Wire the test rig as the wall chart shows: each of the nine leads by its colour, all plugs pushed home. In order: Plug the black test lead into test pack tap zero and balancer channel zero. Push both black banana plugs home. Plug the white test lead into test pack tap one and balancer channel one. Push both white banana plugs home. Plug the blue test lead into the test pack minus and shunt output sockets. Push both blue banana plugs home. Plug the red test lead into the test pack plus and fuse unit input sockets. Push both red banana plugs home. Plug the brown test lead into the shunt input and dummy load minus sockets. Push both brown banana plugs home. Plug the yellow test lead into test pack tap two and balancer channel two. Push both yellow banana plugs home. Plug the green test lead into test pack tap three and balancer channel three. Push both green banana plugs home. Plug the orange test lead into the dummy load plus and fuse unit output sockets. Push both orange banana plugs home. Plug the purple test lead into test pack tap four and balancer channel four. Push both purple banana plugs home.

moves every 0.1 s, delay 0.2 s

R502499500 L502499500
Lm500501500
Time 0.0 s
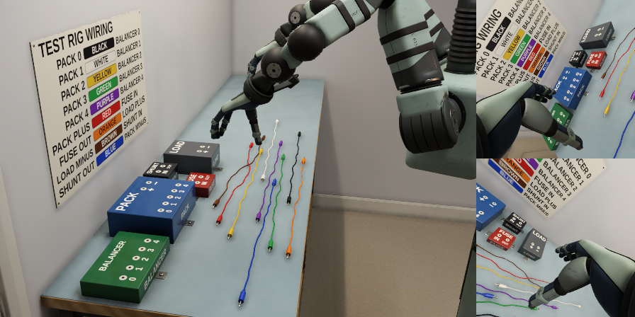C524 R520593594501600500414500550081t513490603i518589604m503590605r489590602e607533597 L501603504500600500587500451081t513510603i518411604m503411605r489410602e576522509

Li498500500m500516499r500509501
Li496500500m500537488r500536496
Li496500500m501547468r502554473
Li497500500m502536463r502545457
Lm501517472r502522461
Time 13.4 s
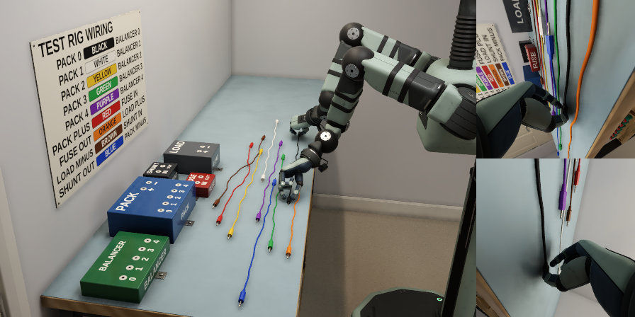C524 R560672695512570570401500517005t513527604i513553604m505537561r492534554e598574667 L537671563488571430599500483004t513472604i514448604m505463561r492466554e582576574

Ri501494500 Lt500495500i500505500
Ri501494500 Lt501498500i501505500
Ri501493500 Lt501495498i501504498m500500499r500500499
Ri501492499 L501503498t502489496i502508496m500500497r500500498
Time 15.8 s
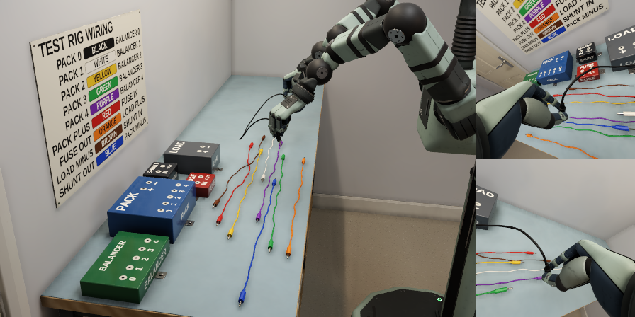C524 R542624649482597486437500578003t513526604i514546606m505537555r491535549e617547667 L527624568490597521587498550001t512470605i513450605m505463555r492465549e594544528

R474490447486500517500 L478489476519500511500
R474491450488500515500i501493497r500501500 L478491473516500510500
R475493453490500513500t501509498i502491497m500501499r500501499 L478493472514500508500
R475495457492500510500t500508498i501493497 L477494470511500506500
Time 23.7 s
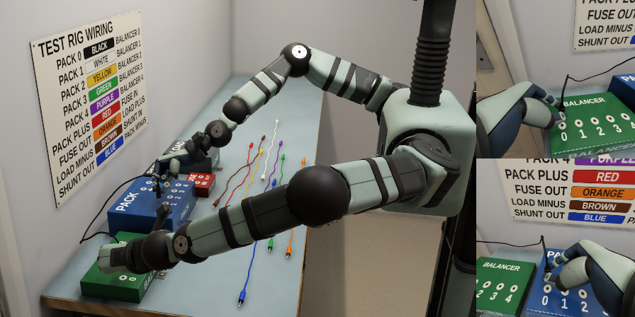C524 R452642517470569435410501543003t513526604i514546606m505538554r491535548e540574573 L441653458494569572600502507001t512470604i513449605m505463554r492464549e530588407

R503506499 L501502501
R504512498 L500505501500500499500
R504513499 L500507502
R502509500 L501506501
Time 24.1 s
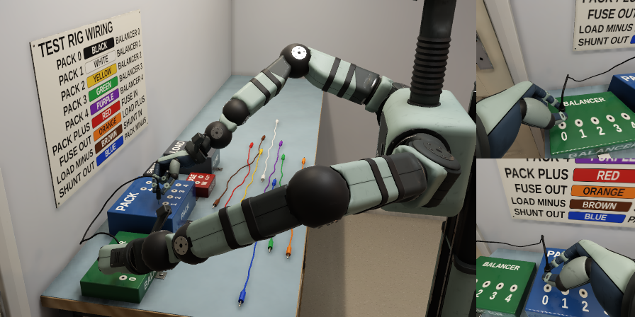C524 R452644517470569435410501544003t513526604i514546606m505538554r491535548e540574573 L441653458494569572600502507001t512470604i513449605m505463554r492464549e530588407

R502506501 L502506501
R502504501 L502505500
hold
R501501501500500499500
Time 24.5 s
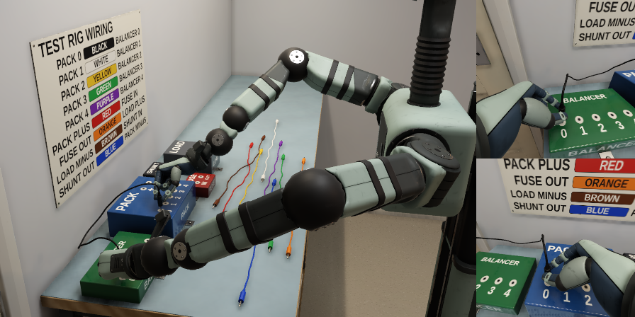C524 R453648516470569435410501544003t513526604i514546606m505538554r491535548e539577573 L441657458494569572600501507001t513470604i513449605m505463554r492464549e529590408

Rt501508498i500492497 L501500501
R501501500
Rt501509498i501491497 Lt499494498m500500501
Rt501510497i502490496m500500499r500501500
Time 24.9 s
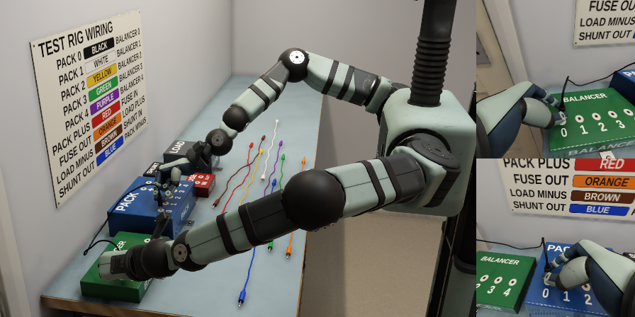C524 R453648516470570435410502544003t514526604i514546606m505538554r491535548e538577573 L441657458494569572600501507001t513470604i513449605m505463554r492464549e529590408

Rt501512497i502489496r500501499
Rt501513496i502487495
Rt501514496i502486495m500500499
Ri503486494
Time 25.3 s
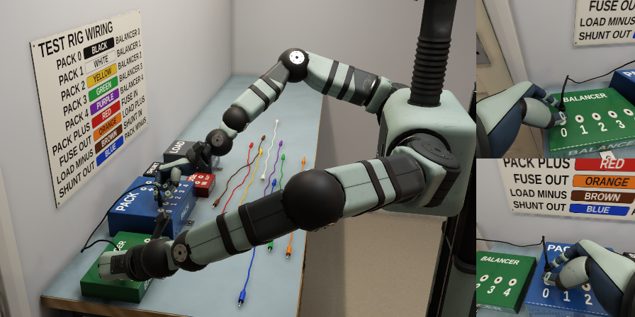C524 R453648516470570435410502544003t514526604i514545606m505538553r491536548e538577573 L441657458494569572600501507001t513469604i513449605m505463555r492464549e529590408

hold
Ri502486494
Rt500512496i499488495
Rt499508498i498492497
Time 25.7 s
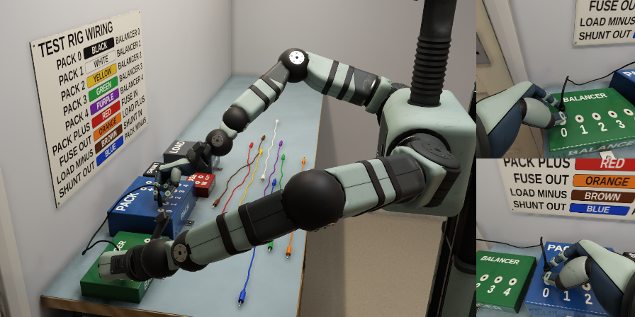C524 R453648516470570435410502543003t514526604i517545606m506538553r491536547e538577573 L441657458494569572600501507001t513469604i513449605m505463555r492464549e529590408

Rt500509498
Rt500511497i502490496
Rt500512496i502488495
Rt500514495i502486494
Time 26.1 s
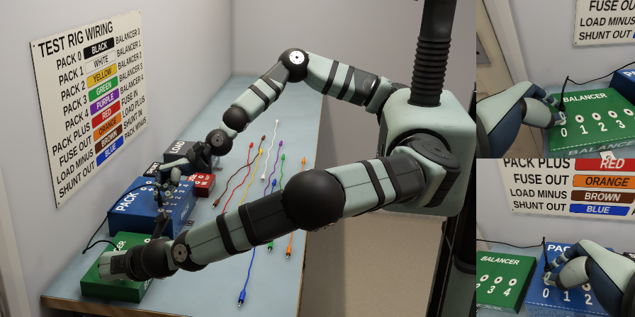C524 R453648516470570435410502544003t514526605i514546606m506538553r491536547e538577573 L441657458494569572600501507001t512469604i513449605m505463555r492464549e529590408

R503501501 L503500500
R503502501 L503501500i501507498
R503503501 L503502500t499493498i501508498m500500499r500500499
R502504501 L501503501t500492497i502509497m500499498
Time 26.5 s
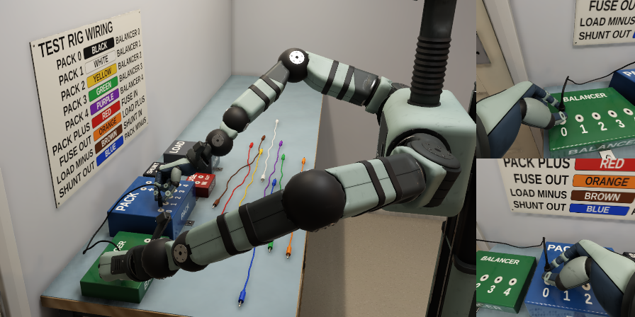C524 R453648516470570435410502544002t514527604i514545605m506538553r491536547e538577573 L441657458494569572600501507001t512469604i513449605m505463555r492464549e529590408

R502505501500500500500 L501504501t500490497i502511497r500500498
R501506500 L501504501t500489496i502512496
R501507500 L501505500t500487495i501513495m500500499
L501505500
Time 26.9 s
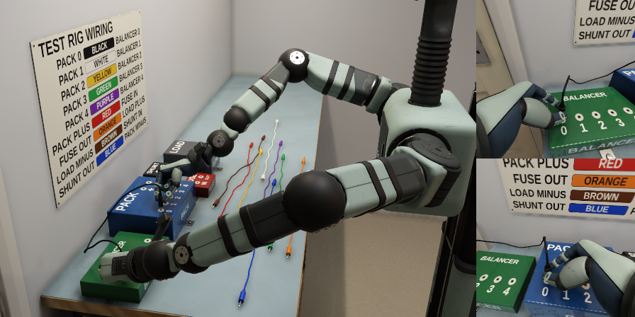C524 R453649517469569435410501544002t514527604i514545605m506538553r491536547e538577573 L441658458494569572600501507001t513469604i514450605m505462554r492464548e529591408

hold
Li502512496
L502504501
hold
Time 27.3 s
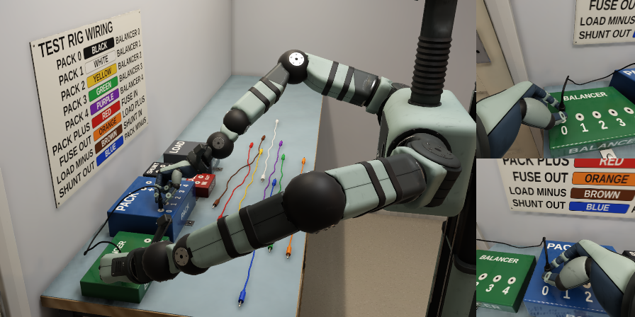C524 R453650517469569435410502544002t514527604i514545605m506538553r491536547e538578573 L441658458494569572600502507000t513469604i513450605m505462553r492464547e529591408

hold
hold
L502505500
L502506500
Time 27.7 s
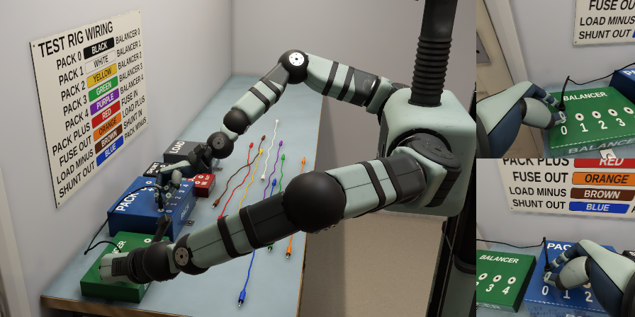C524 R453650517469569435410502544002t514527604i514545605m506538553r491536547e538578573 L441658458494569572600502507000t513469604i513450605m505462553r492464547e529591408

hold
R502502500t499513496
hold
hold
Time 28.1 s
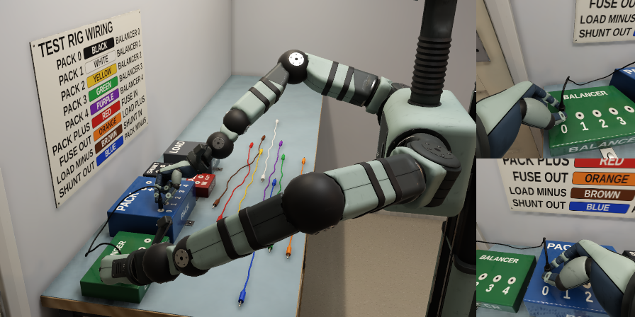C524 R453650517469569435410502544002t514527604i514545605m506538553r491536547e538578573 L441659458494569572600501507000t512469604i513450605m505462553r492464547e529591408

Rt499510497i502490496 L502501501t500491497i502510497
R502500500t500504499i501497499 L502500501t500497499i501503499
R502499500501500499500t501500500i500501500 L502499501498500500500t500501500i499500500
R501498498502500499500t500499500 L501497503497500500500i499500500
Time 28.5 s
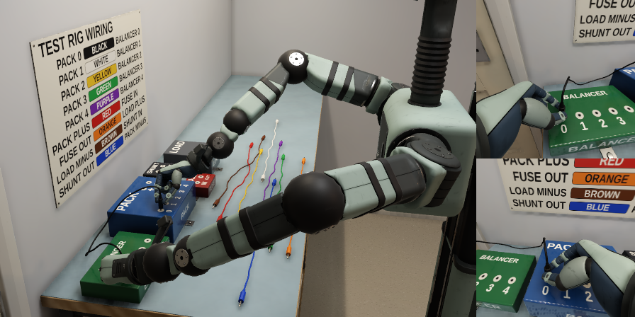C524 R453650516469569435410502544003t513526604i514545605m506538553r491536547e538578573 L441659458494569572600501507000t512469604i514449605m505462553r492464547e529591408

R500494494506500497500t500499500 L501493507493500499500t500501500i499500500
R499489491510500496500t500499500i500500499 L501489511489500499500t500501500i500499500
R499487487513499495500t500497500i499502500 L502487514485500499500t500503500i500497499
R499489487515500494500t500493500i499509500m500499502r500499502 L502489514484500499500t500507500i500495499m500501502r500501502
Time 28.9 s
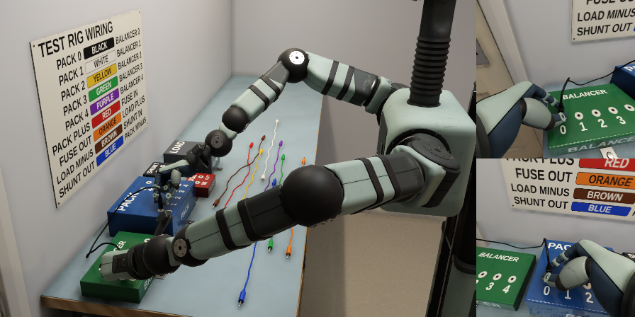C524 R453649515472574439410502544005t514525604i514548606m506538553r491536547e538577570 L441658459495574567600501507003t512470604i513448606m505462553r492464547e529589409

R498493487516500494500t499495500i499510500m500500504r500498505 L501492514484500498500i500496500m500500504r500501504
R498498489514500494500m500498505r501498506 L501496513485500498500m500502505r500501504
R499506493509500496500t500501500m500500506r500499505 L501505508490500499500t501503500m500500506r500501505
R501513497t500502500r500500504 L501513504r500501505
